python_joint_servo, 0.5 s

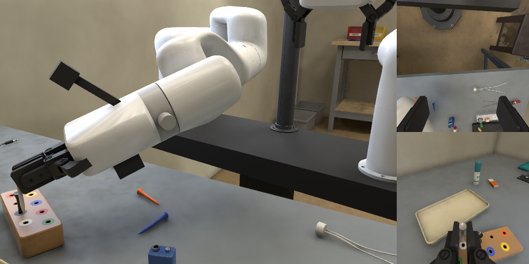R joints 80 90 -84 69 22 42 76, 722 42 98, 81 -46 -36, -49 -87 0, 10. L joints 71 -50 -38 134 -28 89 -132, 350 259 244, 0 0 -100, -5 100 0, 89. Camera 905 435 273, -75 -59 -31, -62 79 0
right.servo_j([1.402, 1.571, -1.458, 1.201, 0.387, 0.741, 1.320])
right.gripper.move(0.010)
left.servo_j([1.236, -0.875, -0.662, 2.341, -0.494, 1.555, -2.311])
left.gripper.move(0.089)

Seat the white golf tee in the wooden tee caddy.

right.servo_j([1.400, 1.592, -1.455, 1.192, 0.375, 0.748, 1.325])
right.gripper.move(0.000)
